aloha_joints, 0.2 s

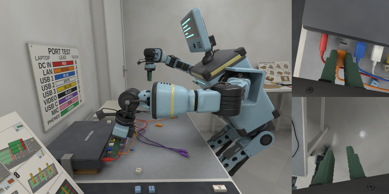R joints 147 49 -90 99 -73 102 -148, 512 -260 207, 3 2 -100, 35 -94 0, 23. L joints 129 61 -94 68 90 -71 8, 646 517 59, 33 -1 -94, 0 -100 1, 14. Torso joints 303. Base. Camera 513 1049 398, 2 -97 -25, -100 -2 -3
[2.243, 1.064, -1.647, 1.194, 1.575, -1.247, 0.135, 0.13, 2.560, 0.851, -1.574, 1.736, -1.271, 1.786, -2.579, 0.21, 0.303, 0.000, 0.000, 0.000]

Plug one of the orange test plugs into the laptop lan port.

[2.241, 1.063, -1.646, 1.193, 1.575, -1.245, 0.132, 0.00, 2.559, 0.850, -1.574, 1.736, -1.271, 1.786, -2.579, 0.21, 0.303, 0.000, 0.000, 0.000]
